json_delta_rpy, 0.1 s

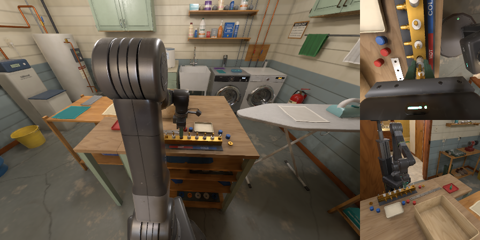R 402 -221 946, 0 0 -100, -92 39 0, 19. Base. Camera -87 -31 1415, 76 -28 -58, -35 -94 0

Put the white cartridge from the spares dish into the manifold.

{"arm": {"position": {"x": -0.5, "y": 0.1, "z": -4.8}, "grip": 0.00}}
